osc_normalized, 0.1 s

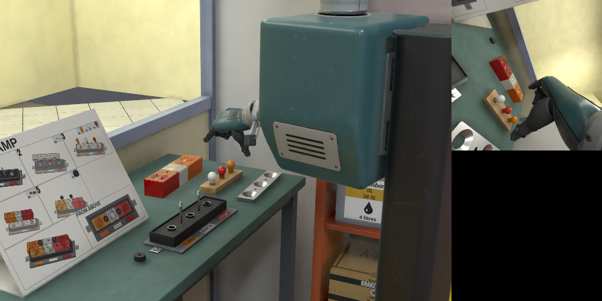R 624 -414 139, 41 -41 -81, 88 40 25, 72, tips 15 -12 123, 16 105 124, 6 44 74, -10 40 66, -22 39 60. Base. Camera -418 795 636, 62 -72 -30, -76 -65 0

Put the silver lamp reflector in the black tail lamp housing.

[-0.055, -0.084, -0.050, -0.026, 0.063, -0.025, -0.49, 0.000, 0.000, 0.000, 0.000, 0.000, 0.000, 0.000, 0.000, 0.000, 0.000, 0.000, 0.000, 0.000, 0.000, 0.000, 0.000, 0.000, 0.000]
